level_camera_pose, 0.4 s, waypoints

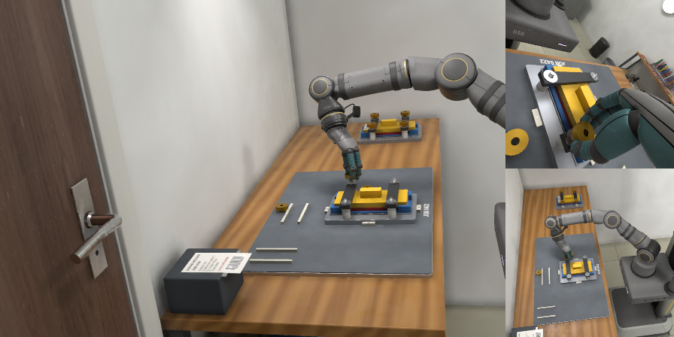R 171 496 1366, 0 100 0, 22 0 -98, 23, tips 13 21 104, 20 56 105, 5 57 105. Base. Camera 1338, -4 31 95, 99 14 0
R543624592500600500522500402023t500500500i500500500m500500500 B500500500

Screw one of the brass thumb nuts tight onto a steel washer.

R543626592500600500522500402007t501509498i499496499m500495498
